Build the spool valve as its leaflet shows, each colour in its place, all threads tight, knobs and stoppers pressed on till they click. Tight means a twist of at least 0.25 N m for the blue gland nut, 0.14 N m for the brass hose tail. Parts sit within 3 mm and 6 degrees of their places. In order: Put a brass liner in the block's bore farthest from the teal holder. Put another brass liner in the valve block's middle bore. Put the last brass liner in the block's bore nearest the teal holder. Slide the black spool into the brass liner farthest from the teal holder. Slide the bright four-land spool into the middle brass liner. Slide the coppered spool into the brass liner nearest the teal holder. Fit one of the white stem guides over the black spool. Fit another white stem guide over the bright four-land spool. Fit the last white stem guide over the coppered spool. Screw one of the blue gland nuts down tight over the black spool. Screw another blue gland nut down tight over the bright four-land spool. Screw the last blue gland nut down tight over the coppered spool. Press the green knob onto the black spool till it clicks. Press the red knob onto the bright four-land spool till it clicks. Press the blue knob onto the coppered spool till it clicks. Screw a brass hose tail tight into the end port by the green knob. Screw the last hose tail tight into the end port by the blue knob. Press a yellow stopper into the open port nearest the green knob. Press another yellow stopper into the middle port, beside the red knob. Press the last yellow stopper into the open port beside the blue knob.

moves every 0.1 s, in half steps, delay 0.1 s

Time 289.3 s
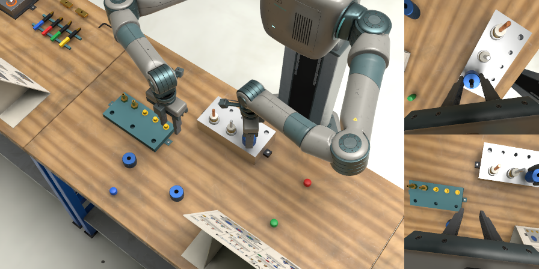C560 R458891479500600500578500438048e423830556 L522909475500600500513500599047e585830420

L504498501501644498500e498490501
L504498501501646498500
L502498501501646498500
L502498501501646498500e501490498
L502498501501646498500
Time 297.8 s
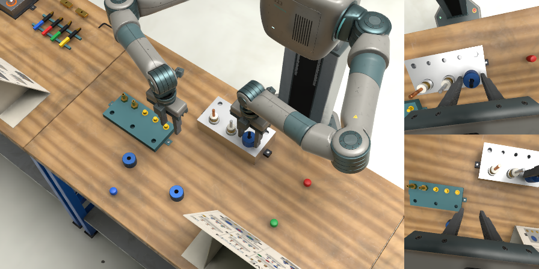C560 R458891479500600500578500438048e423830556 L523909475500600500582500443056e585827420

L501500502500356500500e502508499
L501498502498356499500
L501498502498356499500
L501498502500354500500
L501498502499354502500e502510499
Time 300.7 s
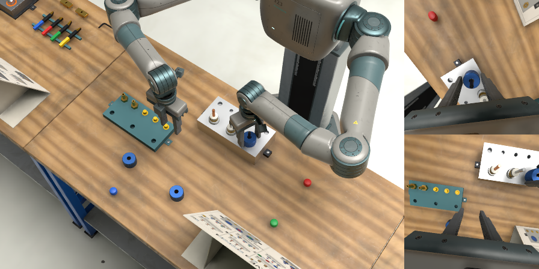C560 R458891479500600500578500438048e423831556 L523909475500600500413500451056e586834420

hold
L502498501500508500486
L502498501500548500500
L502498501500592500500
L503498503500626500500e498494499
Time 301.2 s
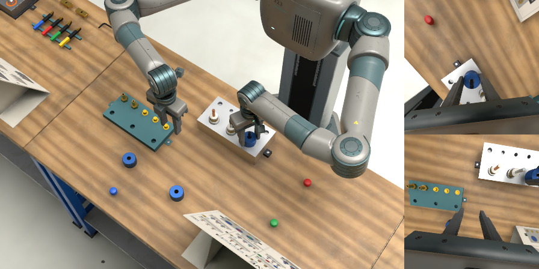C560 R458891479500600500578500438048e423831556 L523909475500600500407500464047e586834420

L503498503500640500500
L503498503500644500493
L503498503500646500504e500494500
L503498503500646500500
L504498501501646498500
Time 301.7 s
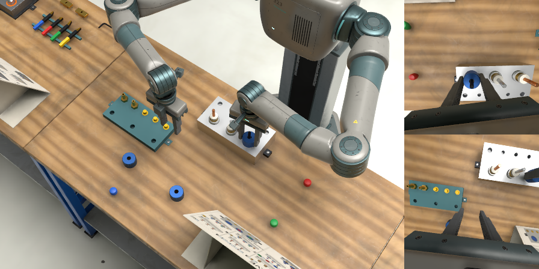C560 R458891479500600500578500438048e423831556 L522909475500600500421500561047e586832420

L506498502501646498500e498492501
L506498502501646498500
L506498502501646498500
L506498502501646498500e498494501
L506498500501644498500
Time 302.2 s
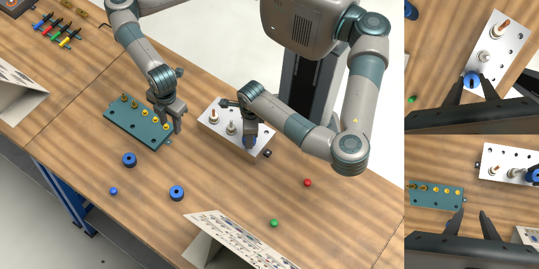C560 R458891479500600500578500438048e423831556 L522909475500600500515500599047e586831420

L506498500501644498500e500492500
L506498500501646498500
L504498499501646498500
L504498499501646498500e498494501
L504498499501644498500
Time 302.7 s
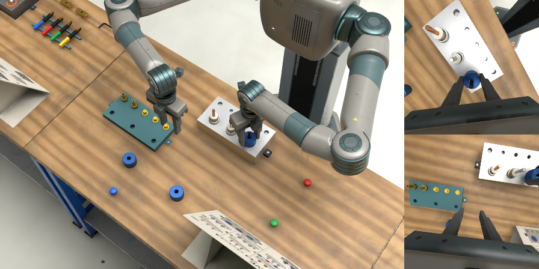C560 R458891479500600500578500438048e423831556 L522910476500600500594500534047e585830420

L504498499501646498500
L504498499501646498500e498492501
L504498499501646498500
L502498499498644499500
L502498499498644499500e496492501
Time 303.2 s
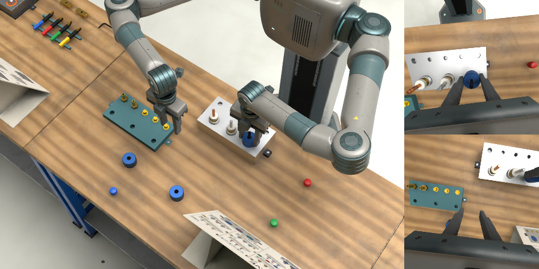C560 R458891479500600500578500438048e423831556 L523910475500600501575500434047e586828420

L502498499498646499500
L502498499500646500500
L502498499500646500500
L502498501500642500500
L502498501500578500500e500494500
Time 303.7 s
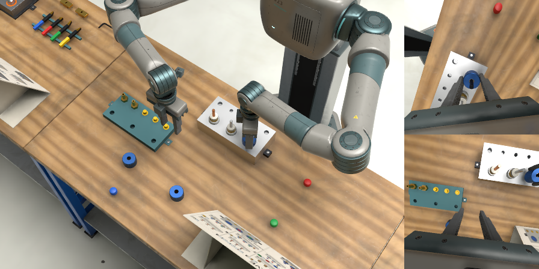C560 R458891479500600500578500438048e423830556 L523910475500600500479500402047e585827420

L502498501500488500514
L502498501500410500509
L502498501500372500500
L501500502498360499500e498506499
L501500502498358499500
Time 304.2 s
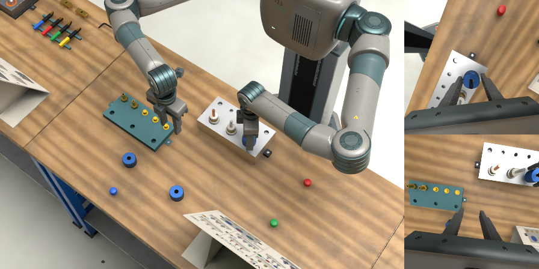C560 R458891479500600500578500438048e423831556 L523910475500600500506500400056e585827420

L501498502498358499500
L501498502500358500500e505506497
L502498501499358502500
L502498501499358502500
L501498502499358502500e502506499
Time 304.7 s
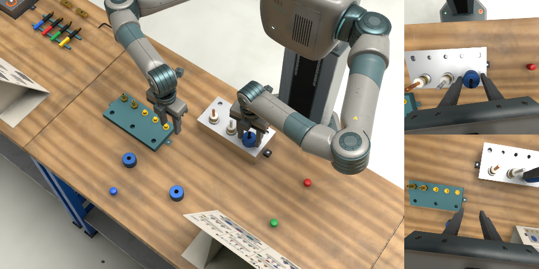C560 R458891479500600500578500438048e423831556 L523910475500600500589500455056e585828420

L501498502500358500500
L501498502500358500500
L501500502500358500500e502508501
L502498501500358500500
L502498501498358499500
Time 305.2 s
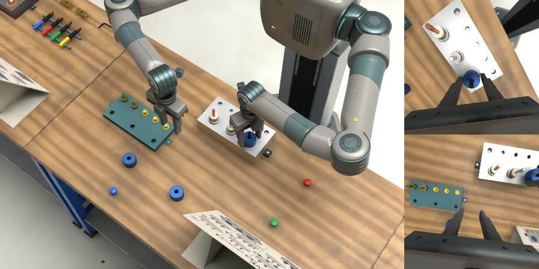C560 R458891479500600500578500438048e423830556 L523910475500600500584500555056e585830420

L502496501498358499500
L501498502498358501500e501508498
L501500502499358502500
L501500502499358502500e501506498
L501500502500358500500
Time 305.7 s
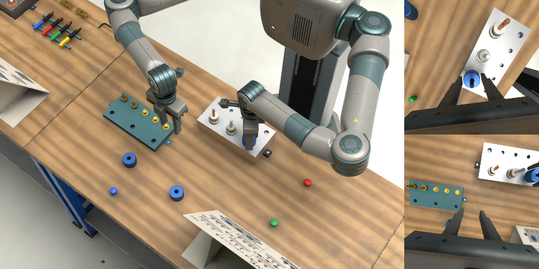C560 R458891479500600500578500438048e423830556 L523910475500600500495500600056e586831420

L502498501500358500500
L502498501500358500500e500508500
L502498501498358499500
L502498501498358499500
L501498502498408499500
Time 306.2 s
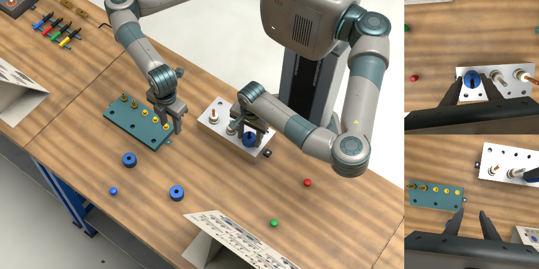C560 R458891479500600500578500438048e423831556 L523910475500600500411500546056e586833420

L501500502500498500500
L501498502500580500485e501494498
L501498502500628500500
L504498501500642500500
L504498501500646500500e502490499
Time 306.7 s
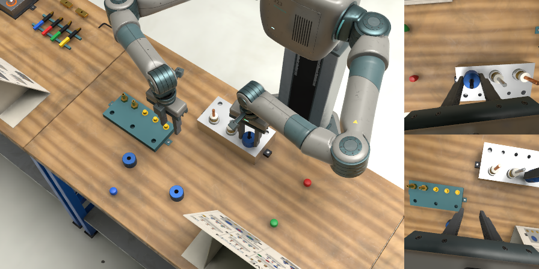C560 R458891479500600500578500438048e423831556 L523910475500600500423500563047e586833420

L504498501500646500493
L504498501500648500500
L504498501500648500504
L504498501501648498500e501492498
L504498501501646498500
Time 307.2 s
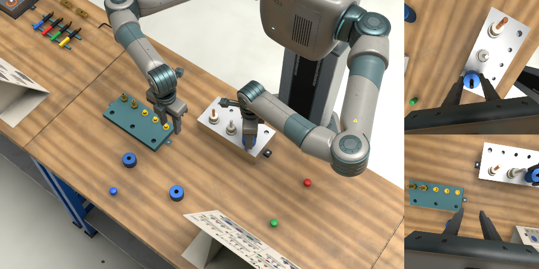C560 R458891479500600500578500438048e423831556 L522910475500600500519500598047e586831420

L504498501501646498500
L504498499501646498500
L504498499501648498500e502492501
L504498499501648498500
L504498499501648498500
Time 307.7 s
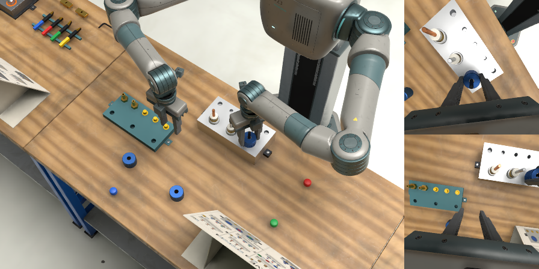C560 R458891479500600500578500438048e423830556 L523910475500600500596500529047e585830420

L504498499501646498500e498492501
L504498499501646498500
L504498499501646498500
L504498499499648498500e496492501
L504498499498648499500
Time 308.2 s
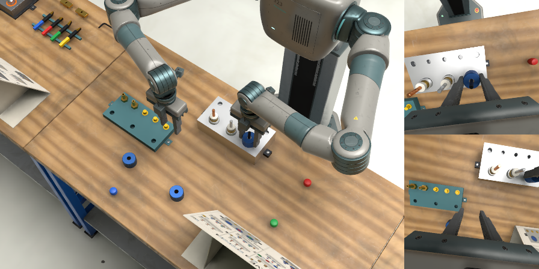C560 R458891479500600500578500438048e423831556 L523910475500600501572500430048e586829420

L504498501500650500500
L504498501500624500504
L504498501498578499500
L502498501500536500500
L500498500
